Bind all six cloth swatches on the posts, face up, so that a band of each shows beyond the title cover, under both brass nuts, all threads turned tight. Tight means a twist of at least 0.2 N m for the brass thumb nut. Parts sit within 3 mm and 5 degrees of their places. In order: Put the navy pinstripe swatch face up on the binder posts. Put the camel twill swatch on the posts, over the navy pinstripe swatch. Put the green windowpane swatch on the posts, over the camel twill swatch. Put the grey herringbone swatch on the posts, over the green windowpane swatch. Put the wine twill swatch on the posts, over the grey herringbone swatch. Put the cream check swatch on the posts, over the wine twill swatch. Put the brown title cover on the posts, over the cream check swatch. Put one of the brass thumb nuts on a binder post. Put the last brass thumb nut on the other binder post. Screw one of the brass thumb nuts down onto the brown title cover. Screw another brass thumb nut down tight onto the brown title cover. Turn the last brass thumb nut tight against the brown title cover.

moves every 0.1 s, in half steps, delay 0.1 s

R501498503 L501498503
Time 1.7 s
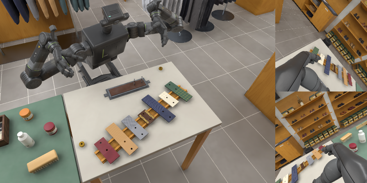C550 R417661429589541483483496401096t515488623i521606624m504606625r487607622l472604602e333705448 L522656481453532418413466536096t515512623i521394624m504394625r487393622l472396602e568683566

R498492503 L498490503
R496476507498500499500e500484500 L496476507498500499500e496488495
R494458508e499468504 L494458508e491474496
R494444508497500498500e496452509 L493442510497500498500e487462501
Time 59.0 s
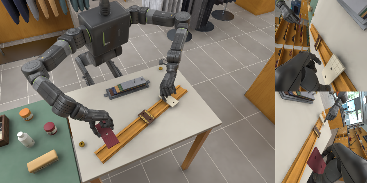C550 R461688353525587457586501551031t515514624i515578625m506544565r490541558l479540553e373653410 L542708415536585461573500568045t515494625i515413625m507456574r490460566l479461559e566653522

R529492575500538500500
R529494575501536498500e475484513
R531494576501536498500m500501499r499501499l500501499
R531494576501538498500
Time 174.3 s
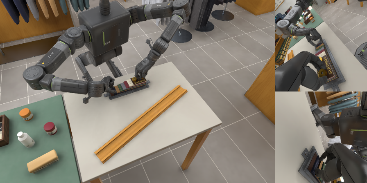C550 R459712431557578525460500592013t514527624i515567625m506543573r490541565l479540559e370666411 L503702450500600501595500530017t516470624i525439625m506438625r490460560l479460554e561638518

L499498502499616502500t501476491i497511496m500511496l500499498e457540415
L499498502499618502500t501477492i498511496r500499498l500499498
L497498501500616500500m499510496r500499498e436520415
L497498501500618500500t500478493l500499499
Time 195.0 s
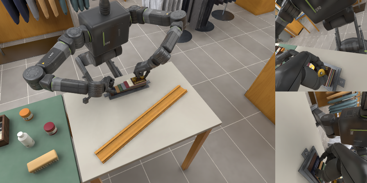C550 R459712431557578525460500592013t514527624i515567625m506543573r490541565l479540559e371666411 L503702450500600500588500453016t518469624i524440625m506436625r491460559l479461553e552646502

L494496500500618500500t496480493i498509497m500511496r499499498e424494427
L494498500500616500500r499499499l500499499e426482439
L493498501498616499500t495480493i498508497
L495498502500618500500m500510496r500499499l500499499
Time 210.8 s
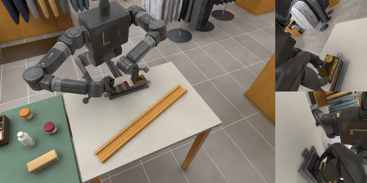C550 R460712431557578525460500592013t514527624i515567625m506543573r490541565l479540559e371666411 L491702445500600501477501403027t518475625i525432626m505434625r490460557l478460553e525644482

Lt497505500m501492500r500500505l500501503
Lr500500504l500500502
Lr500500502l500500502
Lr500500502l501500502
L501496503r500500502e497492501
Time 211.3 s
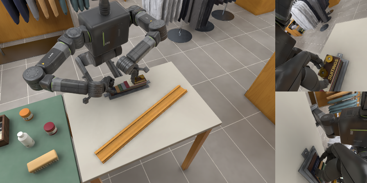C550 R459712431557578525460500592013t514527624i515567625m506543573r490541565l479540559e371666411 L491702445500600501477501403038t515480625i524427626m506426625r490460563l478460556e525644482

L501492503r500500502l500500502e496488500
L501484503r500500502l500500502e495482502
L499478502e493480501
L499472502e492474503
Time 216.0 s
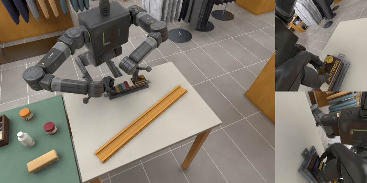C550 R459712431557578525460500592013t514527624i515567625m506543573r490541565l479540559e371666411 L492702445500600500486500401012t526466623i524439624m505439624r490459557l478459552e527646482

Rt501487501i500512501m500500501 L499496502t501500500i499500500m500501500r500501501l500500501e494494498
Rt501476501i500523501 Lt500501500i500499500m499500500e496490500
Rt501474500i499526500l500499501 L499496502t499502500i500499500m500499500r500500501
Ri501527499 Lt498502500i500498500m500498500
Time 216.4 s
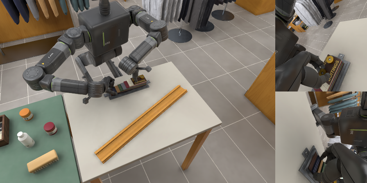C550 R459713431557579525460500592043t515507626i514586627m506543574r490541565l479539559e371666411 L491702445500600500486500401016t527468624i524436625m505438625r490460558l478459552e526645482

Ri501510499 Lt499503500i500498500m500497500
Ri501502500 Lt494510500i500491500m500490500r500500502l501501502
R499496502i500498500 Lt490518500i499483500m501483500l501501504
Ri500498500 Lt491519500i500481500m501481500r499499505l500500503
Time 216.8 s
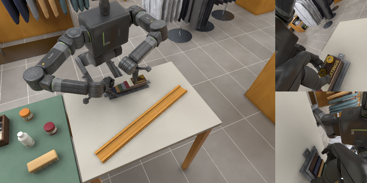C550 R459713431557579525460500592055t515499624i515595626m506543574r490541566l479539560e371666411 L491702445500600500486500401035t522478624i524427625m505428625r491460560l479460554e526645482

Lt494518500i500482500m501482500r500500504l500500503
Lt497516500i500485500m501485500r500500504
R501498503 Li500491500r500500502l500500502
Lr500500502
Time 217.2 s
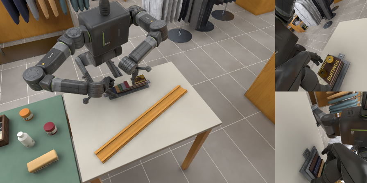C550 R459713431557579525460500592055t515499624i515595625m506543574r490541566l479539560e371666411 L491702445500600500486500401076t516499624i524407625m506408625r490460564l478460557e526645482

Lm500498500r500500502l500500501
Ll500501501
Ll501501501
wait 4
R501496503 L501496503
R499492502 L501492503
R499480502 L501480503e494484500
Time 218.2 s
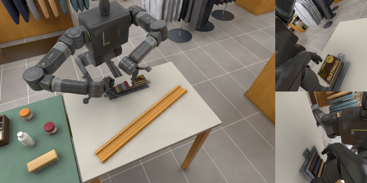C550 R460712431556579525460500592055t515499624i515595625m506543574r490541566l479539560e371666411 L492702445500600500486500401080t515500624i524406625m506406625r490460566l479461559e526645482

R499462502 L500466504e489468500
R497440501 L502446505e490448509
R491418496 L509428510e489432515
R476412484e497480503 L524422521e502424527
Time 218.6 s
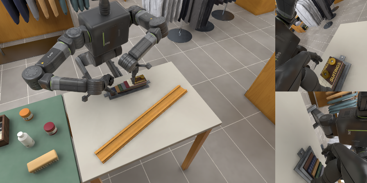C550 R459704431556579524460500592055t515499624i515595625m506543574r490541566l479539560e370663411 L492694445500600500486500401080t515500624i524406625m506406625r490460566l479461559e525635484

R459418468e474476511 L541432537e523430538
R444436457e465480516 L558454548e545454547
R436440450 L568466554e555466551
R433446448 L571474558e559476555
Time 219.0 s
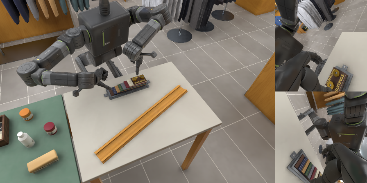C550 R450688424557579524460500592055t515499624i515595625m506543574r490541566l479539560e364658414 L501682452500600500486500401080t515500624i524406625m506406625r490460566l479461559e533623494

R433450448 L569476559e555480555
R439454453 L563478552e546482551
R453466463 L548484541e531484541
R471478477 L530490526e514488523
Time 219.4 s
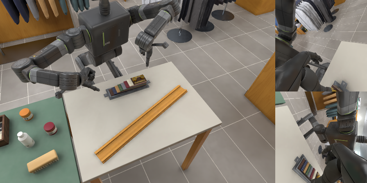C550 R437679413557579525460500592055t515499624i515595625m506543574r490541566l479539560e359656417 L514678463500600500486500401080t515500624i524406625m506406625r490460566l479461559e543619505

R487488490 L514494514
hold
hold
hold
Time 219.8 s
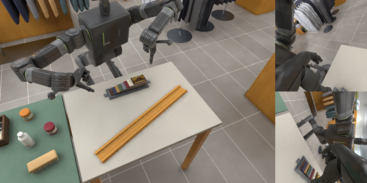C550 R434677411557579525460500592055t515499624i515595625m506543574r490541566l479539560e359656417 L517677465500600500486500401080t515500624i524406625m506406625r490460566l479461559e544618507

hold
hold
hold
hold
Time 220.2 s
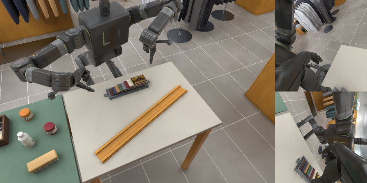C550 R434677411557579525460500592055t515499624i515595625m506543574r490541566l479539560e359656417 L517677465500600500486500401080t515500624i524406625m506406625r490460566l479461559e544618507

hold
hold
hold
hold
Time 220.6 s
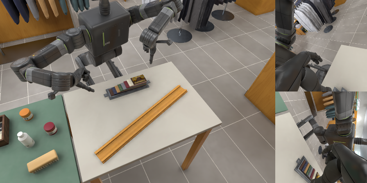C550 R434677411557579525460500592055t515499624i515595625m506543574r490541566l479539560e359656417 L517677465500600500486500401080t515500624i524406625m506406625r490460566l479461559e544618507

done
